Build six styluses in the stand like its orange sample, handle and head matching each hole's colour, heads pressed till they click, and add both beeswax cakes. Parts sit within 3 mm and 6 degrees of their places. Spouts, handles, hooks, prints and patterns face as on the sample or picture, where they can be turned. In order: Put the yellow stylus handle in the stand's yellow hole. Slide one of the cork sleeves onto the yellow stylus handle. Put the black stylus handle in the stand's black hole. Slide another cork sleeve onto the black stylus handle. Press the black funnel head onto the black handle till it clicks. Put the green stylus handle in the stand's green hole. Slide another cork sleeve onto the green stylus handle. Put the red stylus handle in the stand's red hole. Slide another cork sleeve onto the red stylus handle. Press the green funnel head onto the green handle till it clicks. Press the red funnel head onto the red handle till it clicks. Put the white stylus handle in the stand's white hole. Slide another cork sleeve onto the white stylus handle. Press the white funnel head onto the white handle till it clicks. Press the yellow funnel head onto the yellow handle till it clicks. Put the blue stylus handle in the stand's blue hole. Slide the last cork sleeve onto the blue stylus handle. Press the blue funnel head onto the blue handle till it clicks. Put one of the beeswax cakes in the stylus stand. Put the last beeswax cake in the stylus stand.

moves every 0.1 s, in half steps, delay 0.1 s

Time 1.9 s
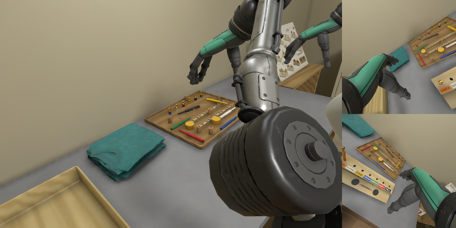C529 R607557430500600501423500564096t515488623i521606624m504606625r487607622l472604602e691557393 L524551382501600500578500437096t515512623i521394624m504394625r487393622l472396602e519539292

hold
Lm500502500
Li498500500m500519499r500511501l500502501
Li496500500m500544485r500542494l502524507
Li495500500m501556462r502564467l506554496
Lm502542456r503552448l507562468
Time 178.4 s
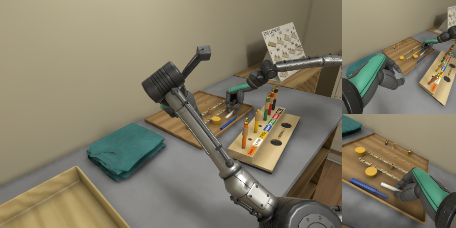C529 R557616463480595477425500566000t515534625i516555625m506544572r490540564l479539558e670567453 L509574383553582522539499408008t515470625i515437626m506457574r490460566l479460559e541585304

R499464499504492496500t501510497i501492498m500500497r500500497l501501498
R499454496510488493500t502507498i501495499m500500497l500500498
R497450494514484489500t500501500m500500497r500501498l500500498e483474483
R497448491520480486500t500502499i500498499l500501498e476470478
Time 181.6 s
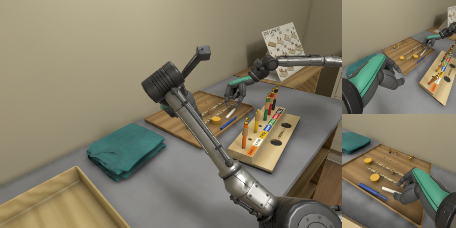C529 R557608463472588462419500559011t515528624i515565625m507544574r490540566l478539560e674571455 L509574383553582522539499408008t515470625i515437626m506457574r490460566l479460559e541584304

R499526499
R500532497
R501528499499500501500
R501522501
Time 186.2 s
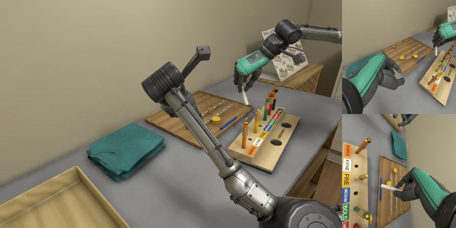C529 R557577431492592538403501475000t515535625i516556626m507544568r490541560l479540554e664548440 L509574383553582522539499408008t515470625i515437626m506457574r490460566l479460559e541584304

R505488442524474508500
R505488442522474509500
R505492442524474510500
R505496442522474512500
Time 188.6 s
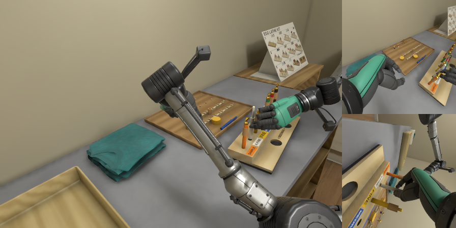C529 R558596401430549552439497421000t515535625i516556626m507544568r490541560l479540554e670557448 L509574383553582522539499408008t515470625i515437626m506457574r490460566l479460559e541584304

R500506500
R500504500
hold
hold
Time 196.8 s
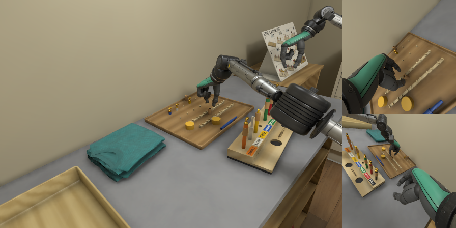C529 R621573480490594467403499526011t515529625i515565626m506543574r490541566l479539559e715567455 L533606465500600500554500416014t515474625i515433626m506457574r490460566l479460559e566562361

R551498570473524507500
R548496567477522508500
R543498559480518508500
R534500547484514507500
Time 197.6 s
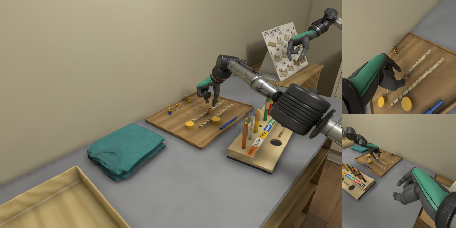C529 R635573499473582450411499546011t515529625i515565626m506543574r490541566l479539559e717571455 L533606465500600500554500416014t515474625i515433626m506457574r490460566l479460559e566563361

hold
hold
L499512499
L497526500500500503500
L497530500
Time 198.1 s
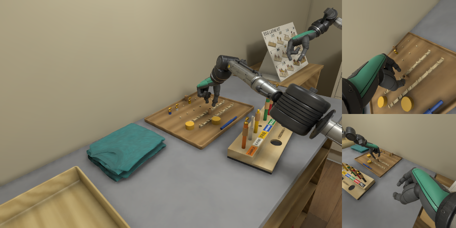C529 R635573499474582450411499546011t515529625i515565626m506543574r490541566l479539559e717571455 L532607465500600500554500416014t515474625i515433626m506457574r490460566l479460559e565563361

L500526500
L500520500
L501516499
hold
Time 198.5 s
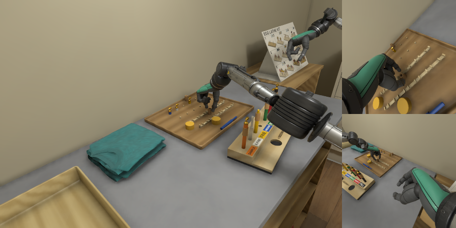C529 R635573499474582450411499546011t515529625i515565626m506543574r490541566l479539559e717571455 L532613465499600500554500416014t515474625i515433626m506457574r490460566l479460559e564565361

L500502500
hold
hold
Lt500495500i500503500
Lt500493500i500505500
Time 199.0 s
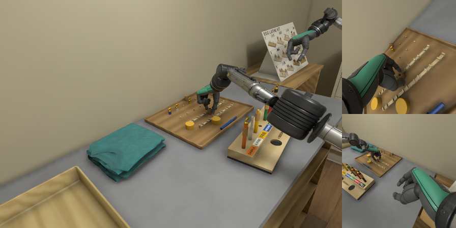C529 R635573499474582450411499546011t515529625i515565626m506543574r490541566l479539559e717571455 L532614465499600500554500416014t515474625i515433626m506457574r490460566l479460559e564565361

Li500506500
Lt500494500i500506500
Lt500495500i500506500
Lt500499500i500503500
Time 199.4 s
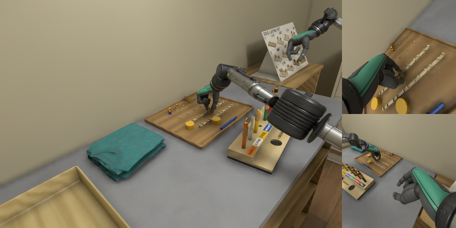C529 R635573499474582450411499546011t515529625i515565626m506543574r490541566l479539559e717571455 L532614465499600500554500416005t515467625i516438626m506457574r490460566l479460559e564565361

Lt501495498i501506498r500500499
Lt501489496i502511496m501500497r500500497l500500498
L500498500t501485495i502513495
L500486500m500500497r500500497l500500497
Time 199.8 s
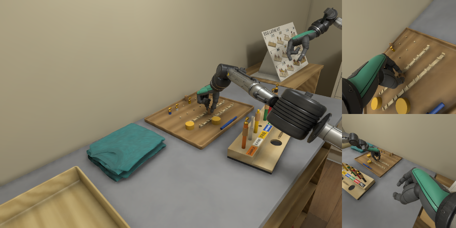C529 R635573499474582450411499546011t515529625i515565626m506543574r490541566l479539559e717571455 L532614465499600500554500416003t515467625i516441626m506457574r490460565l479460559e564565361

L501474496t502485495i502513495m500500497r500500497
L507464482500502500500m500500497l501500498
Re500502500 L513462465m500500497r500500497l501499498e482460459
L519456442500504500500e473448432
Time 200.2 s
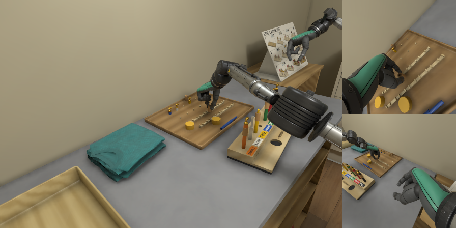C529 R635573499474582450411499546011t515529625i515565626m506543574r490541566l479539559e717571455 L533608462499600500553501415002t515466624i516441625m507456569r490460562l479460556e563560356

Re503492497 L530456421500506500500t502486496m500500497r500500497l500500498e468444412
R500500500499502499500 L534458409500508500500e469448399
L537454406501508499500m500500497r500499497l500500498
R501498499500500500500 L537452406499508499500e472482402
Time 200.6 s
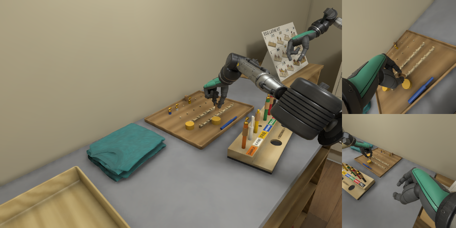C529 R635573499474582449411500546011t515529625i515565626m506543574r490541566l479539559e717569455 L539599446498600501549502413002t514466624i516441625m507456566r491460559l479460553e556549336

L537454406499508499500m500499498l500499498e469506407
L534454406499508499500e472516410
L534454406499508499500m500499498r499499499e475526416
L536450404500508500500e479530423
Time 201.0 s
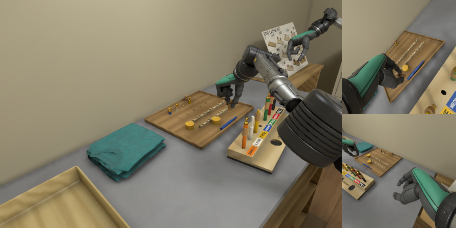C529 R635573499474582449411500546011t515529625i515565626m506543574r490541566l479539559e717569455 L547589426499600502544502410002t514466624i516441625m507455564r491459557l479459551e550552316

L536454407500508500500e483534430
L531458417497506500500t503486495r500498499l500499500e490528443
L524468430497506500500
L515490455
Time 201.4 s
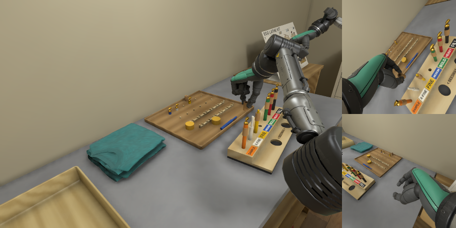C529 R635573499474582449411500546011t515529625i515565626m506543574r490541566l479539559e717570455 L554579407498600503540503408002t515466624i516441625m507455563r490457556l478458551e548557302

L509508478
L504512493
L501504499
hold
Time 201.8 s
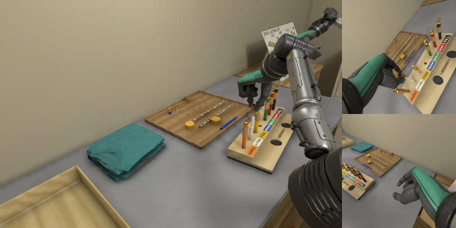C529 R635573499474582449411500546011t515529625i515565626m506543574r490541566l479539559e717569455 L556580403498600502539503408002t515465624i516441625m507455563r490457556l478458551e548559300

hold
L500502497
L500506497
L500508497
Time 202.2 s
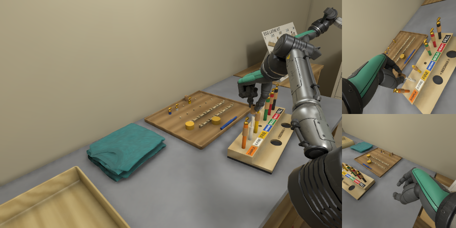C529 R635573499474582449411500546011t515529625i515565626m506543574r490541566l479539559e717569455 L556581402498600502539503408002t515465624i516441625m507455563r490457556l478458551e548559299

L501508499
L501508499
L500508500
L500506500
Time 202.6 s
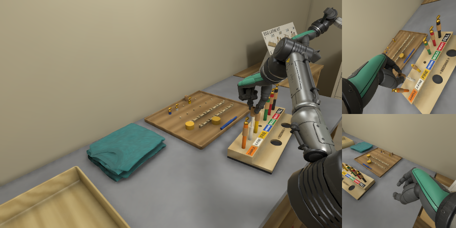C529 R635573499474582449411500546011t515529625i515565626m506543574r490541566l479539559e717569455 L556582402498600502539503408002t515465624i516441625m507455563r490457556l478458551e547560299

L500504500
hold
L500502500
hold
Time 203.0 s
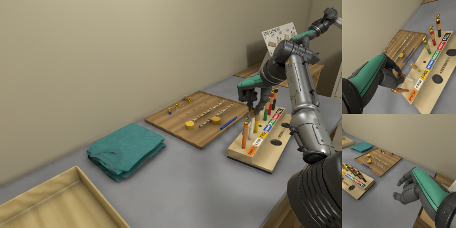C529 R635573499474582449411500546011t515529625i515565626m506543574r490541566l479539559e717569455 L556583402498600502539503408002t515465624i516441625m507455563r490457556l478458551e547560299

hold
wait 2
L501502499t503478492i504521492m500500501r500500501
L501506499t504470487i506528487
L500510500i505529486
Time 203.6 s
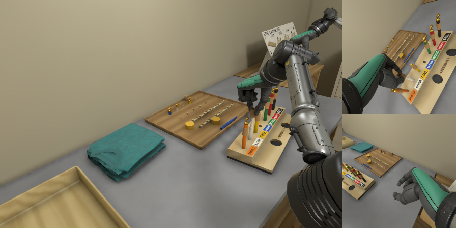C529 R635573499474582449411500546011t515529625i515565626m506543574r490541566l479539559e717569455 L556584402498600502539503408002t515465624i518441626m507455563r490457556l478458551e547560299

L500514500i504530485r499500500
L500518500i506529486m500500499
L500522500t506470486r500500499
L499526499
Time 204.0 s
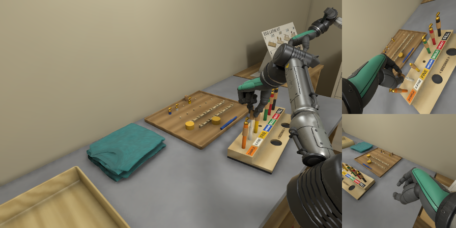C529 R635573499474582449411500546011t515529625i515565626m506543574r490541566l479539559e717569455 L556586402498600502539503408001t514465624i516441625m507455563r490457556l478458551e547561299

L499526499
L500526500
L501524499
L501522499
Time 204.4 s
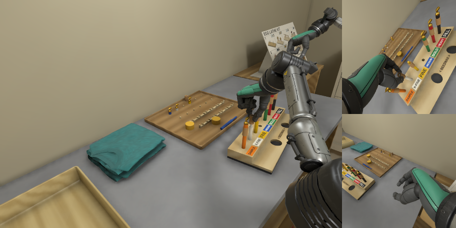C529 R635573499474582449411500546011t515529625i515565626m506543574r490541566l479539559e717569455 L556590402498600502539503408001t514464624i516441625m507455563r490457556l478458551e546563298

L500518500
L499514499
L499512499
hold
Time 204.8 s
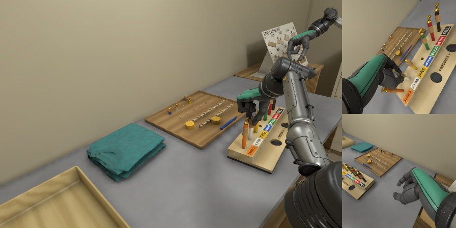C529 R635573499474582449411500546011t515529625i515565626m506543574r490541566l479539559e717569455 L556593402498600502539503408001t514464624i516441625m507455563r490457556l478458551e546564298

hold
hold
R490494493 Lt504485495i503516494
R482484484 L500508500t500501500i500501500
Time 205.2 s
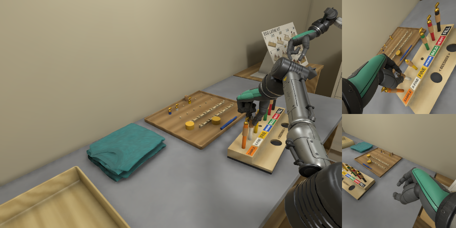C529 R635573498474582449411500546011t515529625i515565626m506543574r490541566l479539559e717569455 L556593402498600503539503408001t514464624i516441625m507455563r490457556l478458551e546564297

R474474475 L500506500i500499500
R467470471 Lt499501500i499498500
R465468467 Lt500501500i500498500
R468468467 L501496499t500502500i500498500
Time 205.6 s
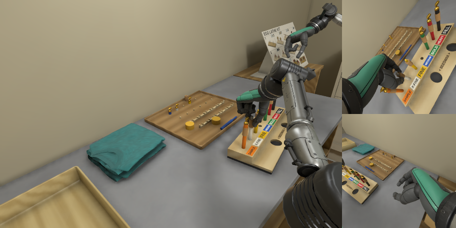C529 R629568493474582449411500546011t515529625i515565626m506543574r490541566l479539559e716568455 L556594402498600502539502408005t514467624i515438626m507455563r490457556l478458551e546564298

R475476474 Lt501507500i500494500m500501504r500502504l501502502
R483488486499500501500 L500494500i500495500r500501503l500501503
L500486500t501504500m500501508r500502507l501502506e504488499
R499500499 L501474499l500501504
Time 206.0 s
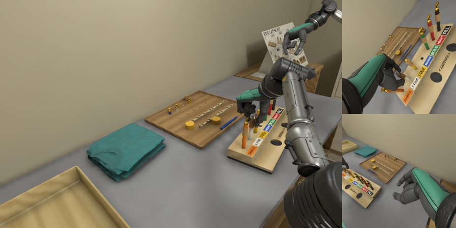C529 R624563489473582449411500546011t515529625i515565626m506543574r490541566l479539559e714566455 L556593402498600502539502408013t515473624i515433626m507456566r490458559l478459553e546564298

L501452499501496499500r500500504
L496438504501492496500m500500502r500500502l500500502
L475454532502488493500m499500502r500500502
L455482563502486493500l500500502
